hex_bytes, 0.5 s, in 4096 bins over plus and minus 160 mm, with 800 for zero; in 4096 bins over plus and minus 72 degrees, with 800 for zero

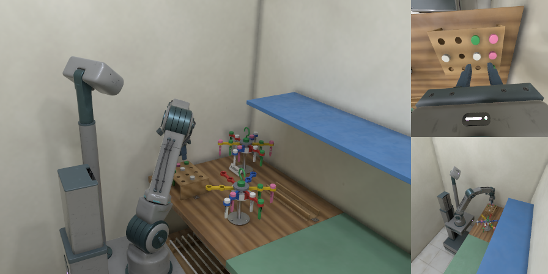R -83 788 1579, 10 99 6, -54 0 84, 35. Base. Camera 934, 1 40 92, 100 -3 0

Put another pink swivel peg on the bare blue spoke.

814980956800800800AF4800800800
